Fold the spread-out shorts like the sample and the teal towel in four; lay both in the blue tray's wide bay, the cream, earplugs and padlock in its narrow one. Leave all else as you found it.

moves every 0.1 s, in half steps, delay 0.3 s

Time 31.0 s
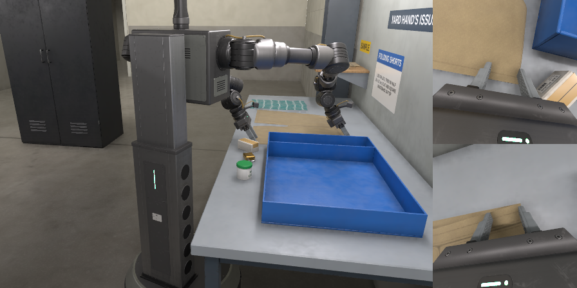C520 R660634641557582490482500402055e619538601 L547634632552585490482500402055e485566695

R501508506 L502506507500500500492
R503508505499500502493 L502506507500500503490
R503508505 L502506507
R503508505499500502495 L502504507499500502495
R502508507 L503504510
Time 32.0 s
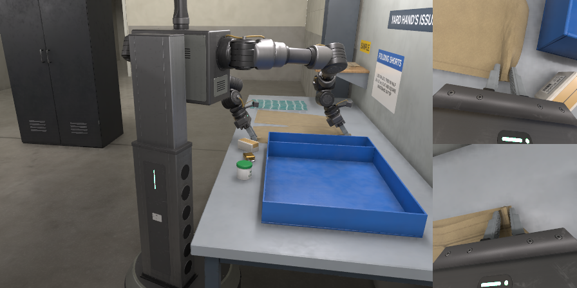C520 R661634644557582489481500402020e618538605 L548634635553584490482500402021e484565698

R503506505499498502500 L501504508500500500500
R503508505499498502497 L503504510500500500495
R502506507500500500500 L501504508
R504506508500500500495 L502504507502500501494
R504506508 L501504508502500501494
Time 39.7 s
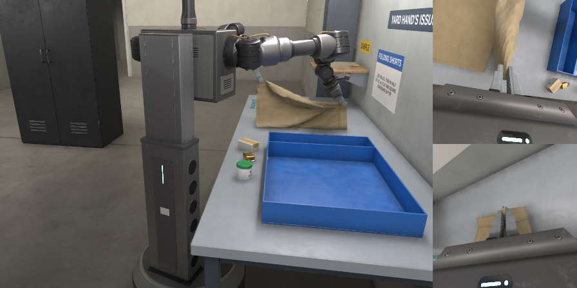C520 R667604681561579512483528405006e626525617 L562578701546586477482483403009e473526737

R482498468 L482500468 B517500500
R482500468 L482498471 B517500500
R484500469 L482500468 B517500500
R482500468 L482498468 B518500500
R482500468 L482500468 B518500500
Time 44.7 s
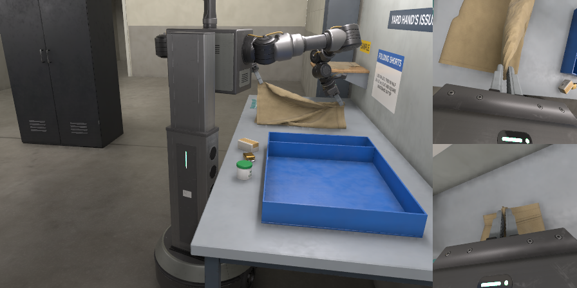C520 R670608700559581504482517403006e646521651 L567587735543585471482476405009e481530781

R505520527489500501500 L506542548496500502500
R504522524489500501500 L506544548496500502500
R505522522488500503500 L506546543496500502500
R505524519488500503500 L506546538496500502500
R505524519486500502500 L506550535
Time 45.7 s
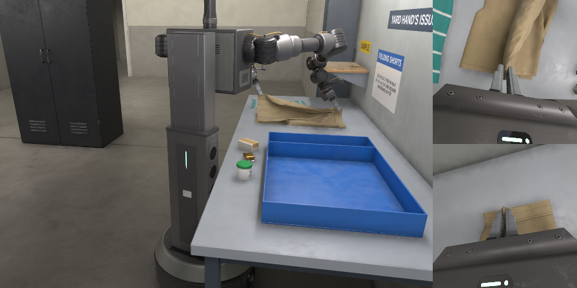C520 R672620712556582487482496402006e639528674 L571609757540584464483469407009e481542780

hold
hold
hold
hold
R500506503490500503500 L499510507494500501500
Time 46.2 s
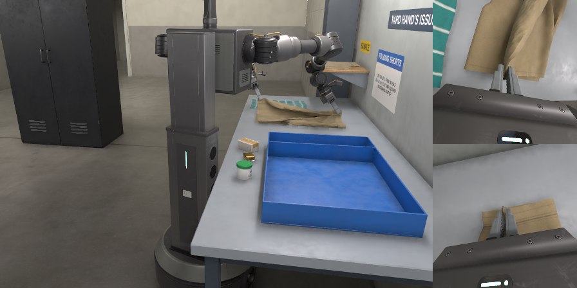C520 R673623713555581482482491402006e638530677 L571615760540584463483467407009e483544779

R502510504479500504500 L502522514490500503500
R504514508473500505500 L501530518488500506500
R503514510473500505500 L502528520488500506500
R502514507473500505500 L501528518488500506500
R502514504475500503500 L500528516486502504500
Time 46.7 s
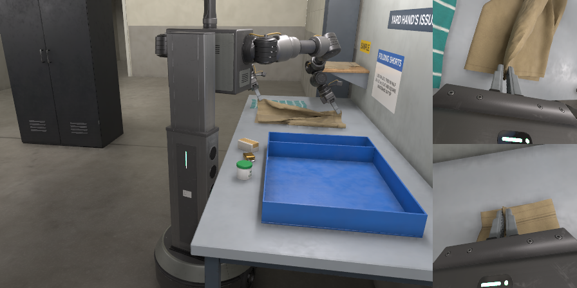C520 R673624714553580473482480404006e633533685 L571618762538582459483462409009e485546778

R502512504478500503500 L500526513488502506500
R502510504483498502500 L500524510489500504500
R500510503486498502500 L499524507489500504500
R502510501486500502500 L499524507488500503500
R503512500483500502500 L501522506486500504500
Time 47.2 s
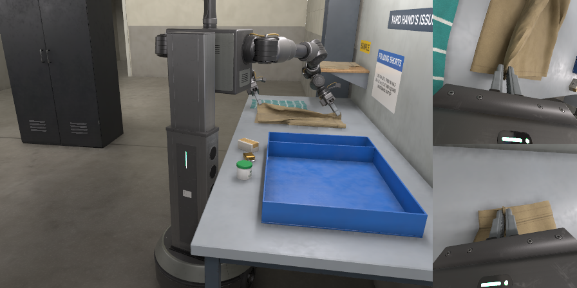C520 R673627715551576459483462409006e622542698 L572624766535579450484452414009e494548771

R502510501486500502500 L499518507489500504500
R499506504492500501500 L501510506e528516468
hold
hold
L498500499500500500500
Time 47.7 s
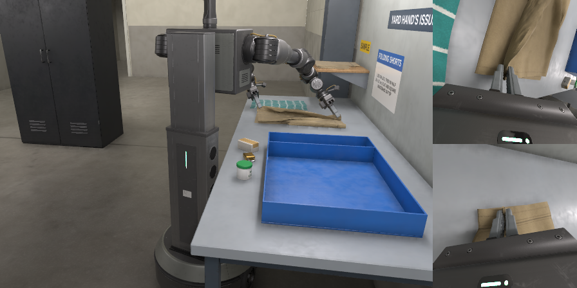C520 R674630716549571450484451414006e610555706 L572630767532575442486443419009e504553762

hold
hold
hold
R500498497500498500520 L499498502500500500517
R501498496503500500500 L498498499504500498500
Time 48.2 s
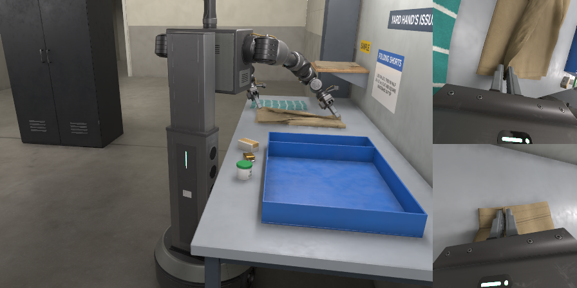C520 R674630716549571449484450415006e609556707 L572630767532574442485443419009e505553761

R501496496507500498500 L500496497508500499500e479486524
R500494497510500497500 L500496497511500499500
R497492500510500497500 L498494499512500497500
R497496500506500499500
R499500502504500501500 L500496500506502499500
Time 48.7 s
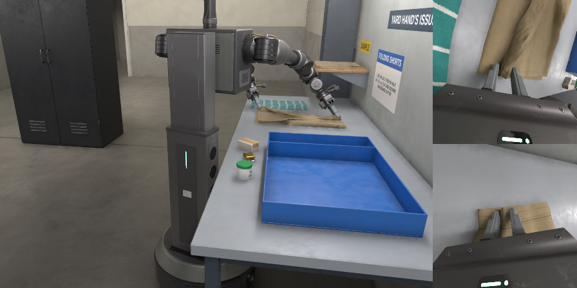C520 R674630715550572452484454413026e616549703 L572630767533577445485447417026e502551765

R503500510508500499500 L501500508507502501500
R505500519514500498500 L505500517514500498500
R504500524517500498500 L504502521517500495500
R504500524518500496500 L504500524518500496500
R503500525518500496500 L503500525518500496500
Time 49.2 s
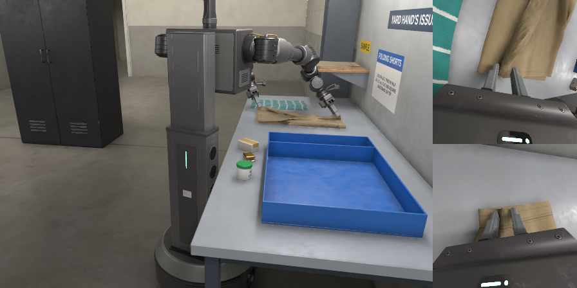C520 R674629717551575457483459410026e620545700 L572629768533580450484453413026e498550768

R505500527518500496500 L506500525518500496500
R506502525518500496500 L504502524518500496500
R503500525518500496500 L504500524518500496500e489502507
R506500525518500496500 L503500525518500496500
R506498525518500496500 L503502525518500496500
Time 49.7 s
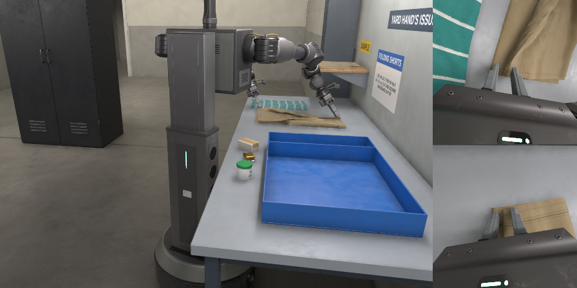C520 R675629723553579468482474405026e623542697 L573630774536586463483467407026e495549771

R505500527518498496500 L504502524518500496500
R504500524518500496500 L504500521517498498500
R502500514511500499500 L502498514511498499500
hold
L500500500
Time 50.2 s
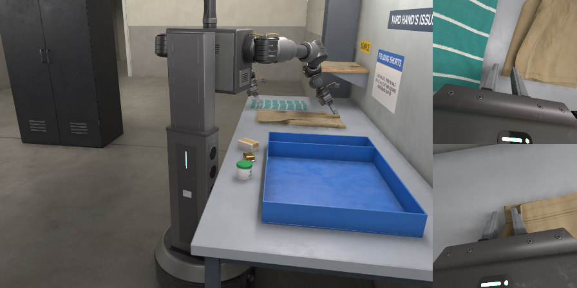C520 R676629729555581481482489402026e627540693 L574630780539589477482483403026e492548773

hold
hold
R495478493508500506500 L503484490506500499500
R490458490514500511500 L506464479512500497500
R487442484517500514500 L507452472515502497500
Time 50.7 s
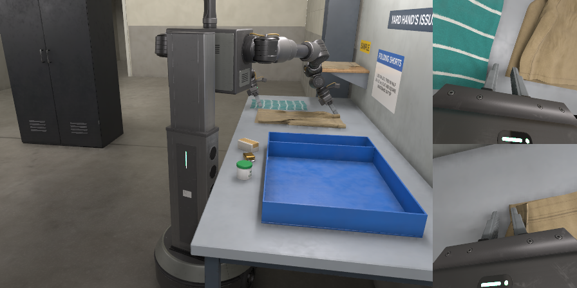C520 R676629731555582484482493402026e627540692 L574630781539590480483486402026e492548773

R484442482519500515500 L506454469515502497500
R472442483518500516500 L511460460514500496500
R460446483516498518500 L516466451512500497500
R450446483515498517500 L518470445514500498500
R449444480515498517500 L517468442515500497500
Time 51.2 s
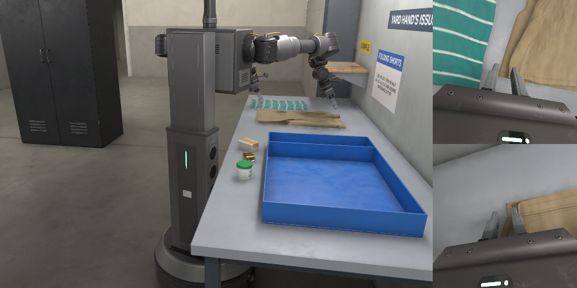C520 R672617727546589496482505402026e638528677 L576620775542590491482498402026e488543777

R449444480516498518500e519460434 L517468440515500497500
R449444480515498520500e515458436 L519468441514500498500
R448444479515498520500e511458437 L519468444514500498500
R451448482514498518500e509466441 L517470447512500497500
R469466488508498512500 L510482465510500497500
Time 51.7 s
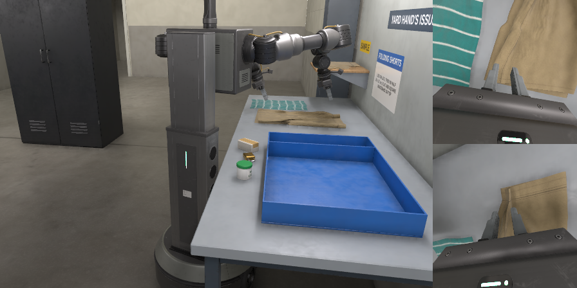C520 R660603723532594510483516403026e644518660 L581612760543590502482511402026e492538774

R487486494
hold
R499502504500500500500 L499502504
hold
hold
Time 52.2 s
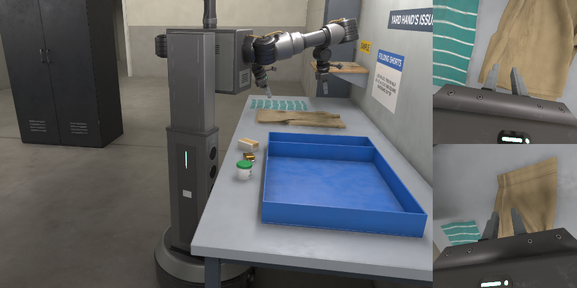C520 R653596720524596516483521404026e645514652 L583608753545589508483518403026e497536771

hold
R500510500498486499540 L502506497498486499540
R500522503495472496540 L505512497495472496540
R502530501494464495540 L509516495495466496540
R502530501494464495540 L508514496497464495540
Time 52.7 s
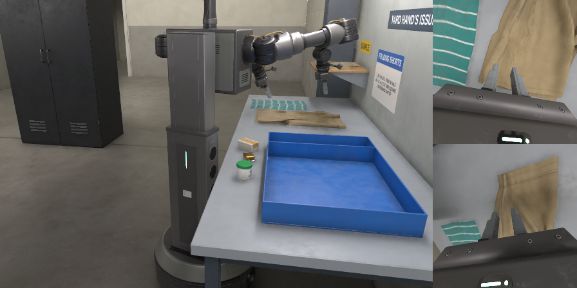C520 R653596720524596517486521403029e645514651 L583609753545589509485517403031e497536771

R500530500495464496540 L507516495497464495540
R500530500495464496537 L507514495497464495536
R500528500495464496500 L507514495497464495500
R500528500494464495500 L508514493497464495500
R499530502494464495500 L507516495495466496500
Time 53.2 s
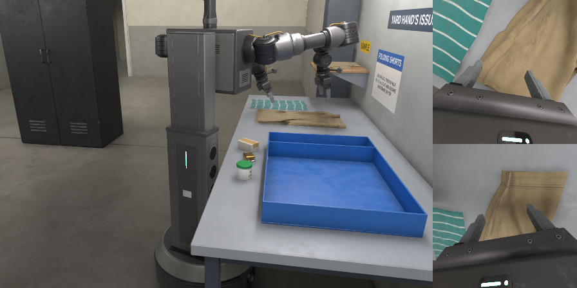C520 R653604721522596519517516403101e646518651 L585613752544588519517513402103e502541767

R499530502494464495500 L507514495495466496500
R499528502495464496500e500506503 L504516495497464495500
R500528500495464496500 L505516494497464495500
R500528500495464496500 L505516494497464495500
R500530500494464495500 L507516495497464495500
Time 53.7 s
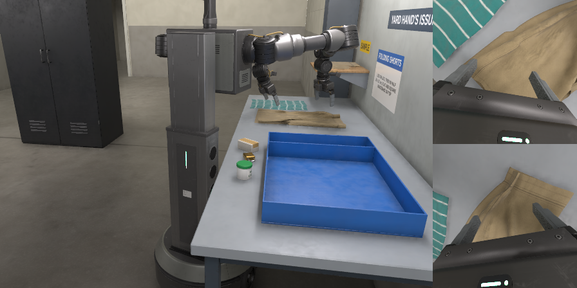C520 R653612721519596520547509412110e646521651 L587617751540587529546508412110e508545761

R499530502495464496500 L507516495497464495500
R499530502495464496500 L504514495495464496500
R500530500494464495500 L504514495495464496500
R499528502495466496500e501522506 L505516494497468495500
R500530503497478498500e501526506 L504522501498478496500
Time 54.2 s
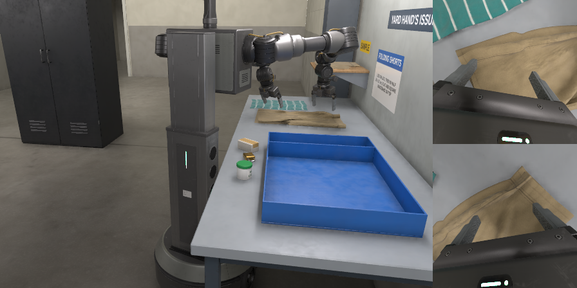C520 R653619721516596522572503431110e646524652 L588621749533587538572503430110e514549753

R503532505e500526510 L502530507
R505532509e499522512 L501534508
R505532509500500500500 L503532510
R504532508 L503532510
R504530508 L503530510
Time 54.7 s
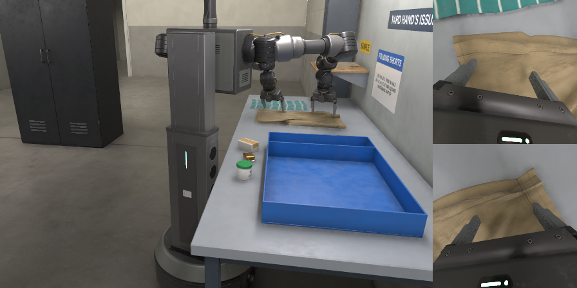C520 R654627722515597522583500444110e646529654 L589627750529587541582500442110e516553748

R507520511 L503520512
R512506514 L505508517
R511498519 L507500521
R511498519 L507498521
R512500517 L507498521
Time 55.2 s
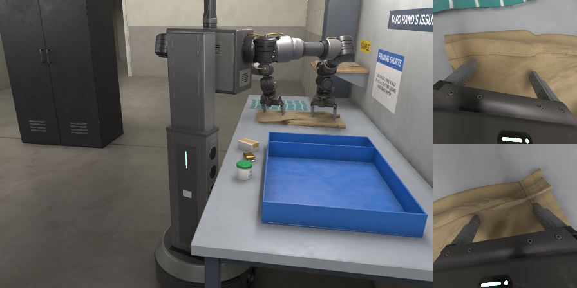C520 R656633725514597521583500444110e645533658 L590633753529587541582500442110e516556747

R512500517 L507498521
R512500517 L507498521
R512500517 L505500519
R512500517 L505500519
R511498519 L507500521
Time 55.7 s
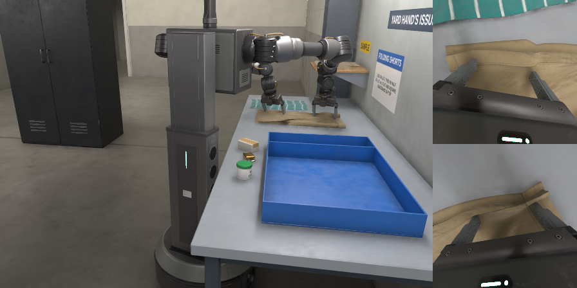C520 R659633729515597521583500444110e644534662 L592633758529587541582500442110e516555748

R511498519 L507498521
R512498517 L507500521
R512500517 L505500519
R512500517 L504500518
R507500511 L503498512
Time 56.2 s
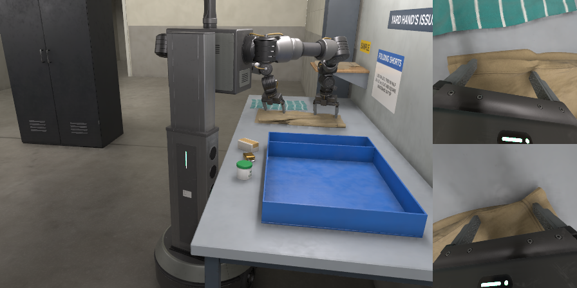C520 R662633734515597521583500444110e643534666 L594633764529587541582500442110e516554748

hold
L500500500
hold
hold
L489480491
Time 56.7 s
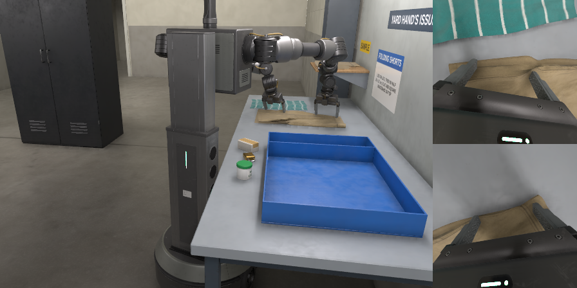C520 R664633736515597521583500444110e642535669 L595632766529587541582500442110e516554747

L481462479
L477462461
L477482449
L478496437
L482500440
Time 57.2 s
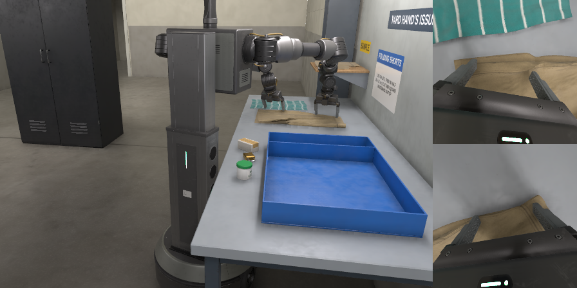C520 R664633736515597521583500444110e642535669 L592627762529586541582500442110e514551751

L488508460
L494518482
L498524496
R499500502 L498524499
L500518500
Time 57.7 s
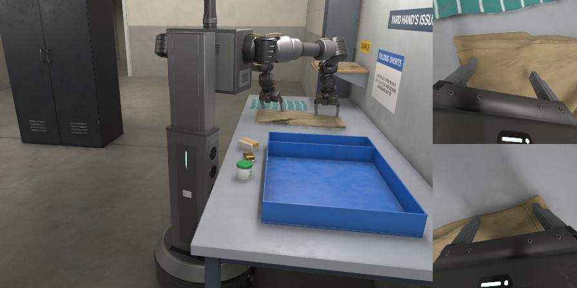C520 R664633736515597522583500444110e642535669 L588628750529586541582500442110e515554749

L500514500
L500510500
L499510502
L501506506
L501504511
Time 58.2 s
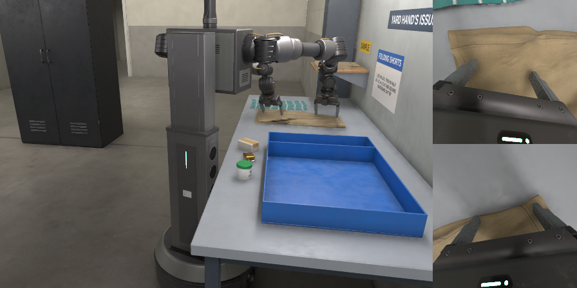C520 R663633736515597521583500444110e642535669 L588633750529587541582500442110e515556748

L503500515
L505500517
L505500517
L505502517
L505500517
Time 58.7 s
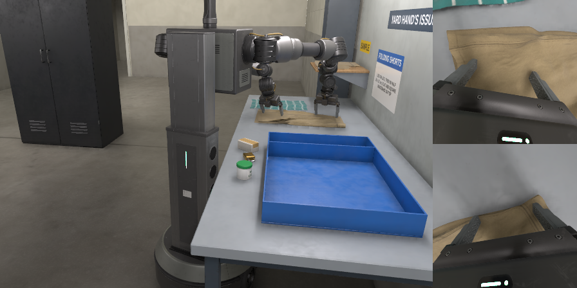C520 R663633736515597521583500444110e642535669 L589633753529587541582500442110e514556749

L504500514
L503500510
hold
hold
hold
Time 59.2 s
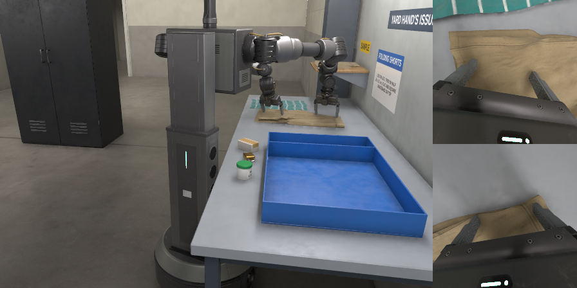C520 R663633736515597521583500444110e642535669 L590633756529587541582500442110e514556749

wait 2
R500480500 L500484500
R500460500 L500468500
R500448500 L500458500
R495448496500500500460 L498458499500500500460
R479442488501494498500 L499454502
R460438476501490496500e512452456 L499452504
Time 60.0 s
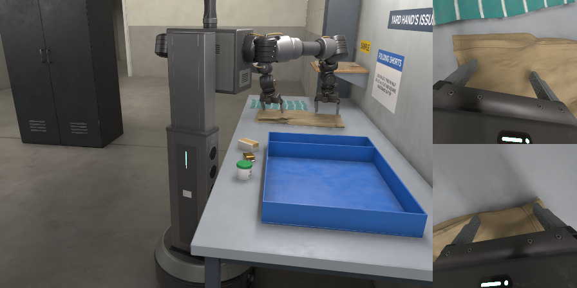C520 R663627736515597521583500444110e642531667 L590629756529587541582500442110e514553750

R449436467502486494500e511448450 L499450504
R448434466501486493500e510454452 L499450504e505458507
R448434466501486493500e508462455 L498450506e506446505
R446434468502486494500 L499450507e503442505
R448436469501486496500 L501452506e503446502
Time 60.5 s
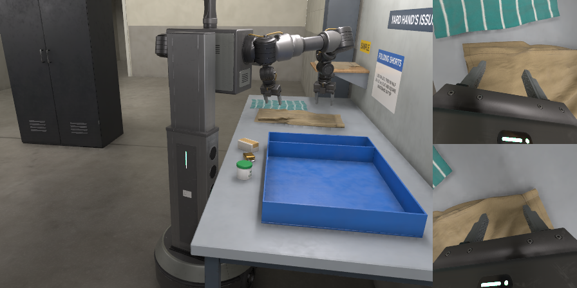C520 R655611730517596524587497451070e645521657 L590617757529587541582500442070e515546752

R446434468501486496500 L501452506e503446502
R448434466502486494500 L499452504e501444498
R446434468502486494500 L498450506e501442498
R448434466501486493500 L498450506e500442497
R451438472499486494500 L499454504e498446496
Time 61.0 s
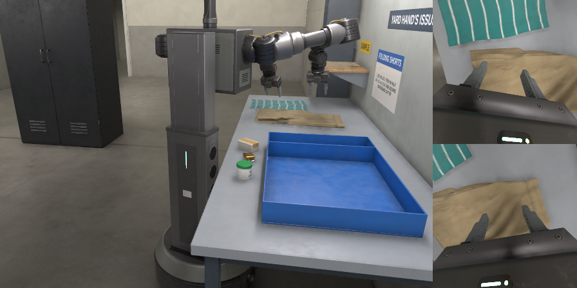C520 R642595722519594529592493461070e646512647 L590605759529587541582500442070e515531753

R466460481 L499470504e497464498
R486486492
R500500500500500500500
hold
hold
